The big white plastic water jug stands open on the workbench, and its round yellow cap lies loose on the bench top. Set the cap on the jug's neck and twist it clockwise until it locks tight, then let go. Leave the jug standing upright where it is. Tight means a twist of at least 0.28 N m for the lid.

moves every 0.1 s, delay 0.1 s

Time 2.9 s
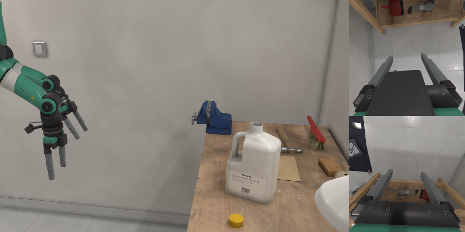C521 R398664540500600500516500599080e354560538 L401663622547588492484500401080e318580635

hold
R504502510504503497500 L498499497500501500500
R511504525510509492500 L494498493499504499500
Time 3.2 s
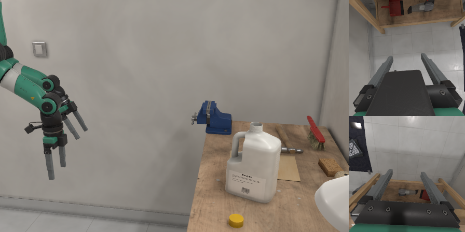C521 R398664540500600501516499599080e354560538 L401663622547588492484500401080e318580635

R519505539516514487500 L490497489499506499500
R524503545520518484500 L487496486499508498500
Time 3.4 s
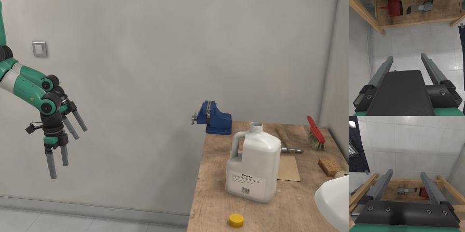C521 R400665544505600506521493598080e353561539 L400662621548587491482500402080e317580635

R528498546522522482500 L486495484499509498500
R531493545525525481500 L485493482499510498500
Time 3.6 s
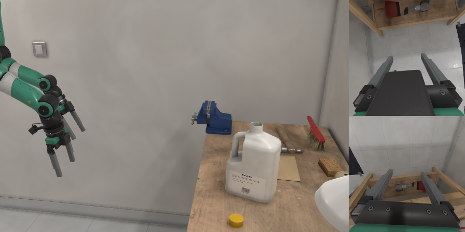C521 R404665552515598516530480593080e350563539 L398662618548587488477500403080e315580636

R533486542527529481500 L481492481498511498500
R535479537529532480500 L479490479498513497500
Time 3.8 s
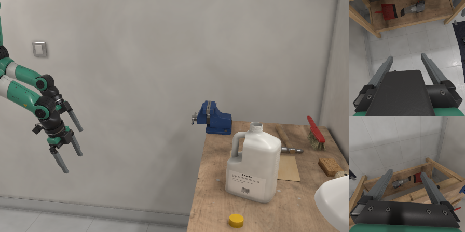C521 R409664559528592526540464584080e346566540 L395661615548586485472499404080e313580637

R534472527532537480500 L477488477497514497500
R531466516534542481500 L475487477498515496500
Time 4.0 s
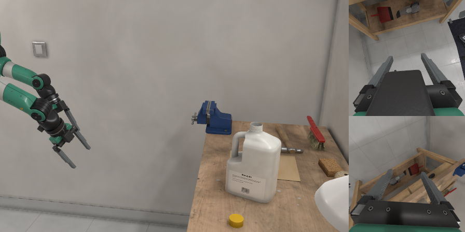C521 R415661565543584534549447569080e343569540 L392659612548585481465499406080e309580638

R526462500537547483500 L474485477497515496500
R519460486539550485500 L472484477497515496500
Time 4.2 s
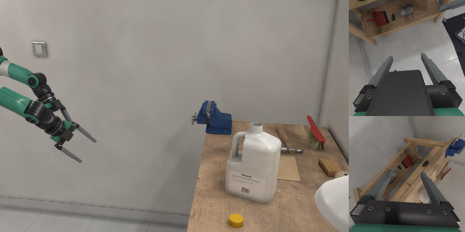C521 R420655568560571537556430544080e337572540 L387657608548584475457499410080e306579639

R507464469540553488500 L473483479497515496500
R494470456541555491500 L474483480497514496500
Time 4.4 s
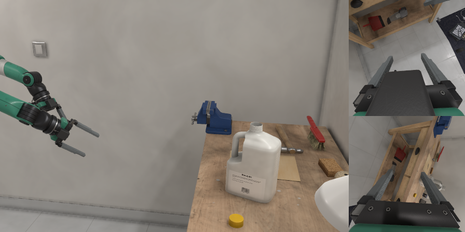C521 R424647564578555529557418501080e327576540 L382653603548582469447498415080e300578642

R480479446542556495500 L475484483498513496500
R467488440542555498500 L477484485498512496500
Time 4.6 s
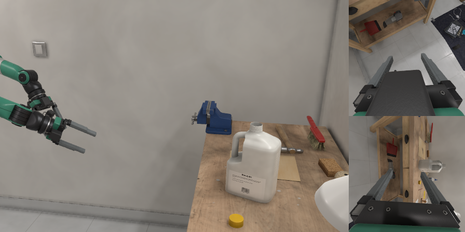C521 R422644558586548518552419473080e323578540 L378651601547581465442498418080e298577643

R455498440541554501500 L479485487498511496500
R445509442539551504500 L481486488498510497500
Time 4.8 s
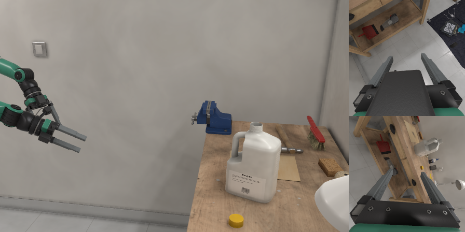C521 R417642549589545502537429440080e314579539 L374648599546580461437499423080e295576645

R437518451537548507500 L483488490498509497500
R432524459534544510500 L485489492498508497500
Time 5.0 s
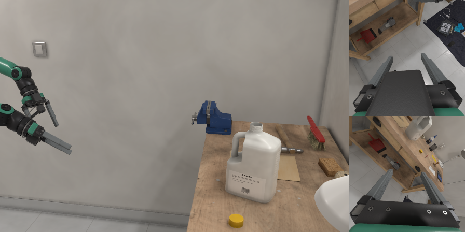C521 R405645537585550484513451414080e302580537 L371646596545578457431500427080e292575648

R430527470531540512500 L489491494
R430528480528535514500 L494494497499503499500
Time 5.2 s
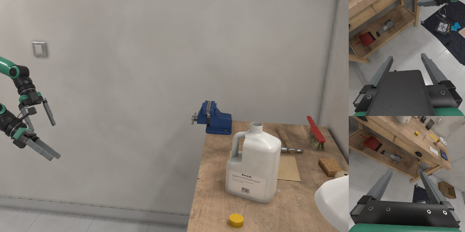C521 R394649531576560475494469405080e296580535 L368644595545577454429500430080e290574649

R433527489526531514500 L498498498
R436525496523527514500
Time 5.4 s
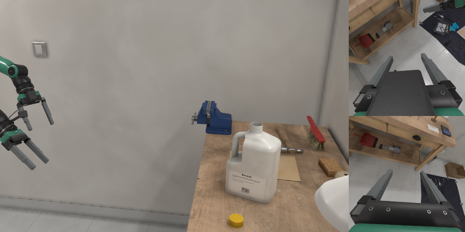C521 R385652529569567472482479404080e293580535 L368643595545577454428500431080e290574650

R439522502521524514500
R442519506519521514500
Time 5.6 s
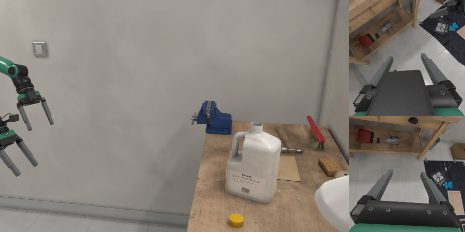C521 R372657529556578473465492407080e286579532 L368643595544577453428500431080e290574650

R454514507515515512500
R473508505
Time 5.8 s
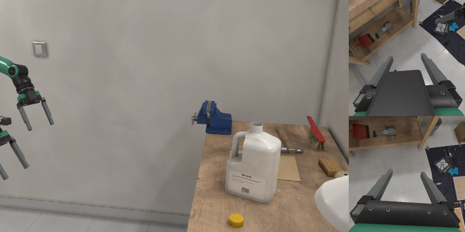C521 R365660530549583474457498410080e284578532 L368643595544577453428500431080e290574650

hold
hold
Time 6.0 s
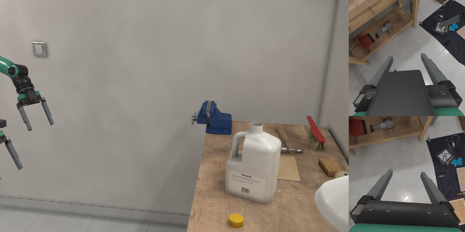C521 R360661530545586477454500411080e282577531 L368643595544577454428500431080e290574650

R500500500
hold
B502500500
B506499501
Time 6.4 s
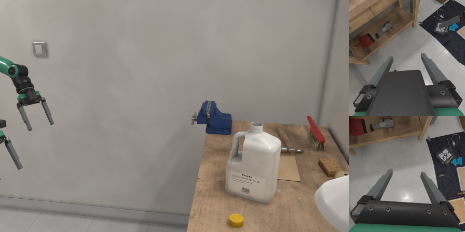C521 R360661530544587477453500411080e282577531 L368643595545577454428500431080e290574650

B512497503
B519495504
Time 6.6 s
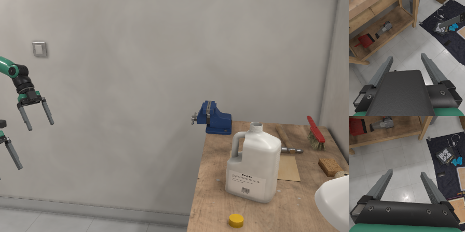C521 R361661530544587477454500411080e284577530 L369643595545577454428500431080e292574649

B526494506
B533493507
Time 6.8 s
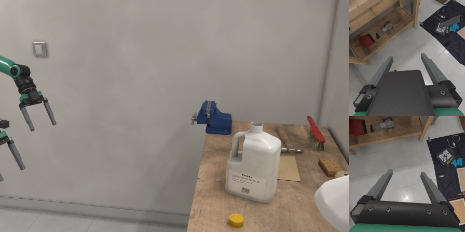C521 R364661529544587477454500411080e286577529 L371643594545577454428500430080e293574648

B539492508
B545490509
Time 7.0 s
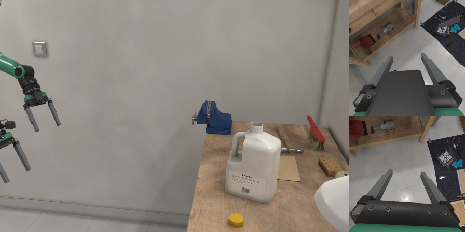C521 R370661528545587477455500411080e292577527 L377643592545577454429500430080e299574646

B550489510
B555488512
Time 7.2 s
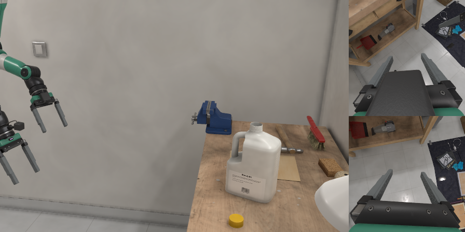C521 R379661525545587478456500410080e301577523 L385643590546577455430500429080e306574642

B559487512
L500500500 B564486513
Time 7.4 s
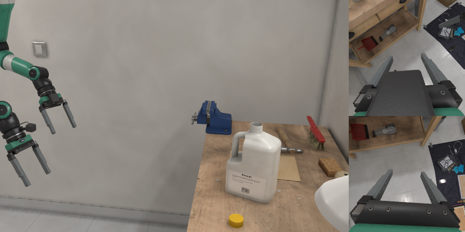C521 R390661522545586479457500410080e312577519 L395643587547577455431500428080e315574638

B568485514
B571485515
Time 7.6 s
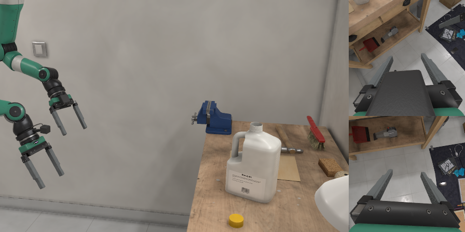C521 R403661519546587479459500409080e325577515 L407643583547577456432500427080e326574634

B573484516
B576484516
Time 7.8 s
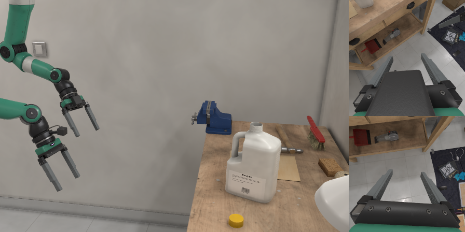C521 R422661515546586481461500408080e348577507 L424643579548577458434500425080e345574626

B578483516
B579483516
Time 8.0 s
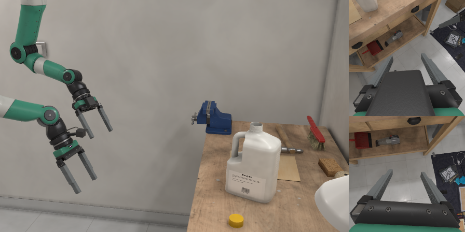C521 R438661511547586482463500407080e364577502 L438643576549577459436500423080e359574621

B579483516
B578483517
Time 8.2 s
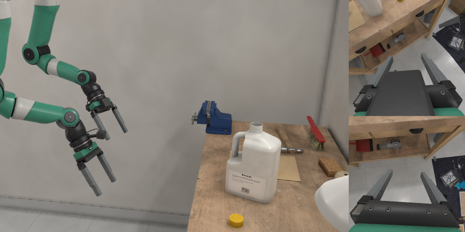C521 R454661508547586483466500406080e381577498 L454643573550576460438500422080e373574616

B578483516
B577484516
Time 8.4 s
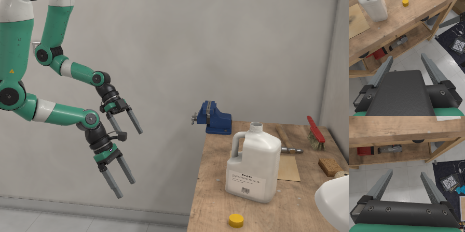C521 R467661507547586483467500406080e389577496 L465643571551576461439500421080e380574614

B575484516
B573485516
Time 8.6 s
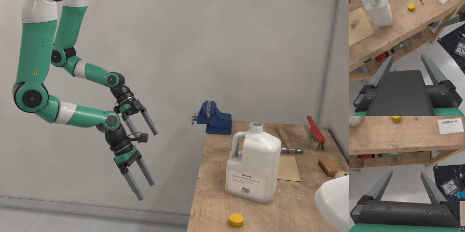C521 R487661504548586485470500405080e414577490 L484643568552576462441500419080e401574608

B570485515
B566485513
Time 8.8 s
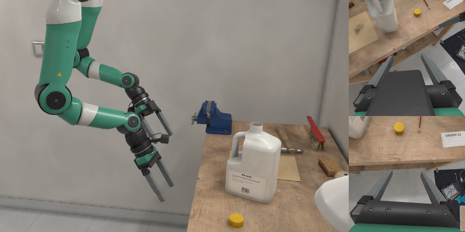C521 R499661503548587486471500404080e422577488 L494643567553577463442500418080e407574606

B562486513
B557487512
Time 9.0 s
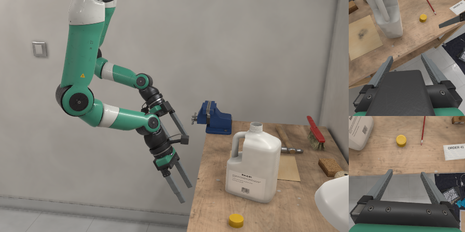C521 R513661501548586487473500404080e436577485 L507643566553576464444500417080e420574603

B553489511
B548490510
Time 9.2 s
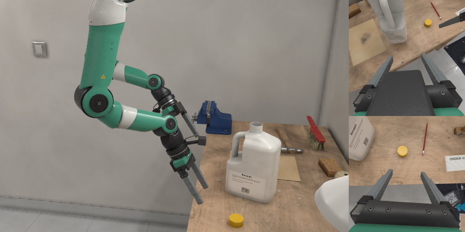C521 R526661500549586487475500403080e449577483 L519643565554577465445500416080e430574601

B542491509
B536492508
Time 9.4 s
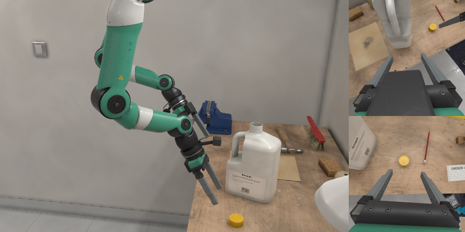C521 R536661500549587488476500403080e460577482 L528643564554577466447500415080e439574599

B530493506
B524494505
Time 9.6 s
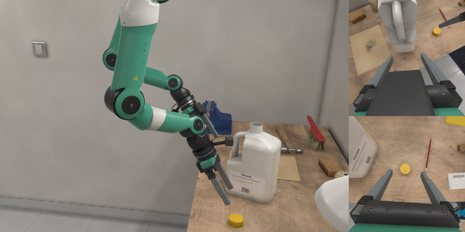C521 R544661499549587489477500403080e468577480 L536643564555577466448500415080e446574597

B517496503
B510498502
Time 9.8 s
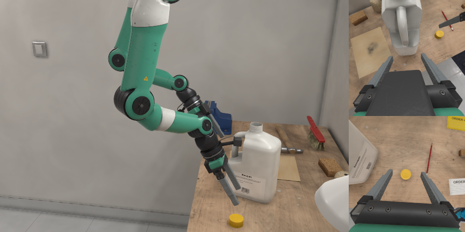C521 R550661499549587489478500402080e474577479 L541643563555577467448500414080e451574596

hold
hold
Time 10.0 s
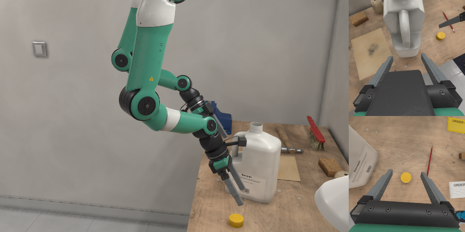C521 R553661499549587489478500402080e477577479 L543643563555577467448500414080e454574596

hold
hold
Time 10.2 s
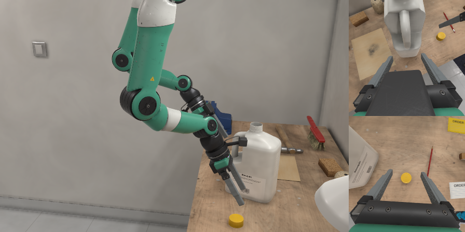C521 R553661499549587489478500402080e477577479 L543643563555577467449500414080e454574596

hold
R500503500
R499507500
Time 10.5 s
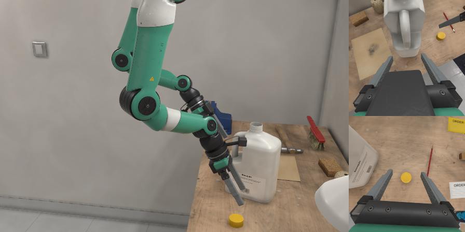C521 R553661499549587489478500402080e477577479 L543643563555577467449500414080e454574596

R498517500
R496526500
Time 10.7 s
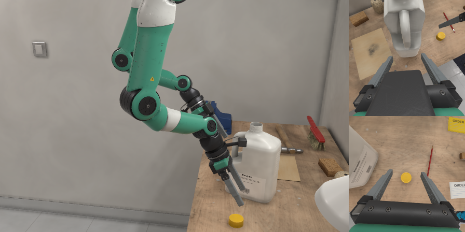C521 R553662499549587489478500402080e477577479 L543643563555577467449500414080e454574596

R496538500
R495544500
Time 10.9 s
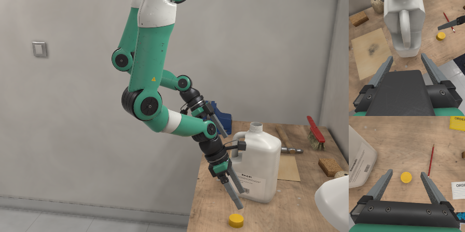C521 R552667499549587489478500402080e480578481 L543643563555577467449500414080e454574596

R495544501
R495539501
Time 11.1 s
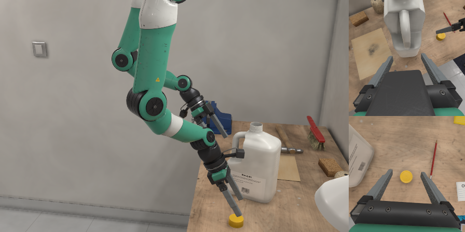C521 R551675499549586489478500402080e485579483 L543643563555577467449500414080e454574596

R495528501
R496518500
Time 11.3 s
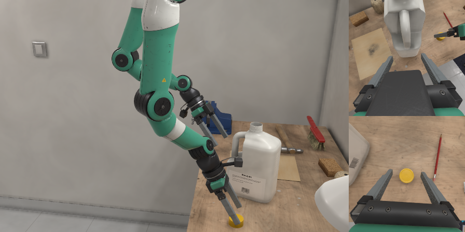C521 R551680499549586489478500402080e487580485 L543643563555577467449500414080e454574596

R497509500
hold
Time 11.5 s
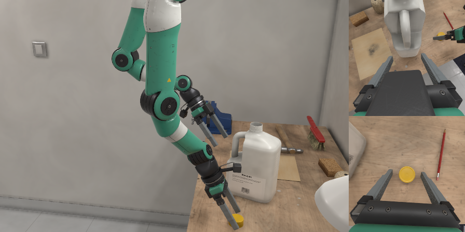C521 R550683499549586489478500402080e490580487 L543643563555577467449500414080e454574596

hold
hold
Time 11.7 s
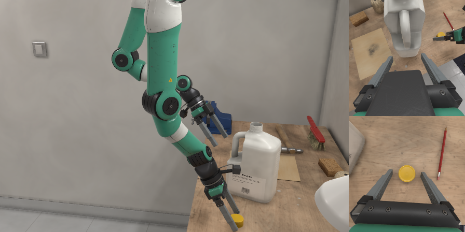C521 R550684499549586489478500402080e491580487 L543643563555577467449500414080e454574596

R500500500500500500460
R501500500500500500460
R500500500500500500460
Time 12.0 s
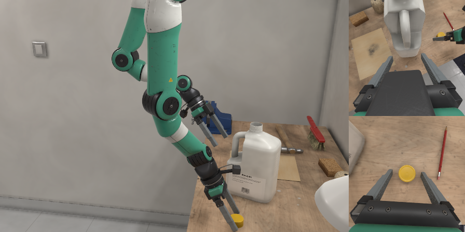C521 R550684499549587489478500402080e491580487 L543643563555577467449500414080e454574596

R500499500500500500460
R500499500500500500460
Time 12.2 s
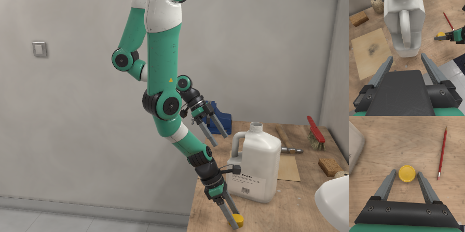C521 R550684499549587489478500402053e491580487 L543643563555577467449500414080e454574596

R500500500500500500460
R500499500500500500490
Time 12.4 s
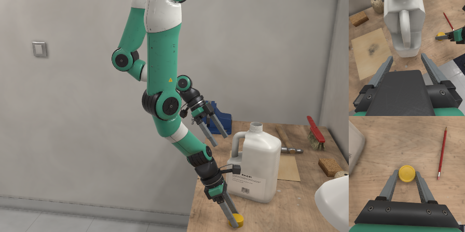C521 R550684499549587489478500402046e491580487 L543643563555577467449500414080e454574596

R500491500500500500490
R501478500500500500490
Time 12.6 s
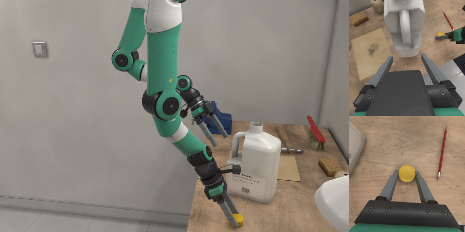C521 R550684499549587489478500402046e491580487 L543643563555577467449500414080e454574596

R501459500
R501443502
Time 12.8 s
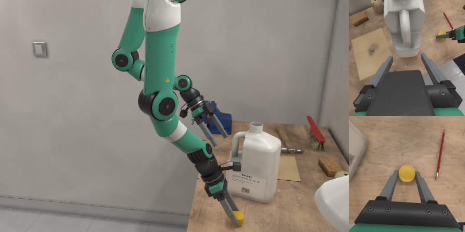C521 R550680499549587489478500402046e488580486 L543643563555577467448500414080e454574596

R500430505500499500500
R500424507500498500500
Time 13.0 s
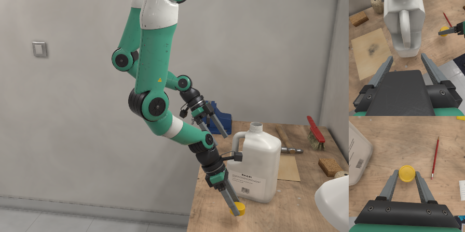C521 R550671500549587489478500402046e482579482 L543643563555577467448500414080e454574596

R501422510500497500500
R502423514500496500500
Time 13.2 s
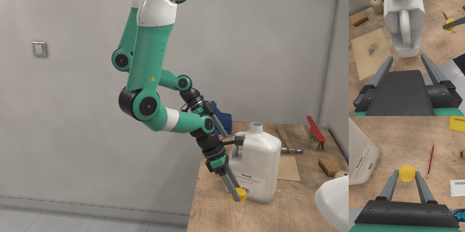C521 R550654502549587490480500402046e475576475 L543643563555577467448500414080e454574596

R502425520500494499500
R503427525500492499500
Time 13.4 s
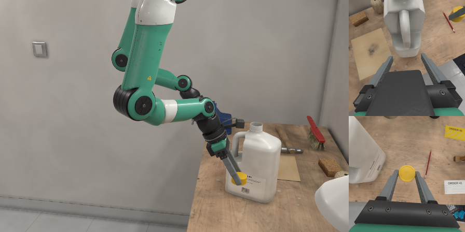C521 R550642504549587492483500401046e474575473 L543643563555577467448500414080e454574596

R504430533499491500500
R505435541500490500500
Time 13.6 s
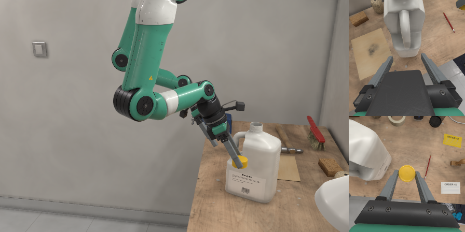C521 R551630509550586494488500401046e476576472 L543643563555577467448500414080e454574596

R506444552500489500500
R506455559500488500500
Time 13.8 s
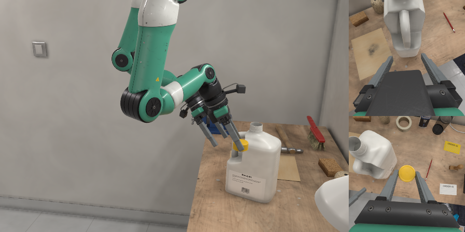C521 R552620517550586497494500400046e482578475 L543643563555577467449500414080e454574596

R507469563500488500500
R507480561500489500500
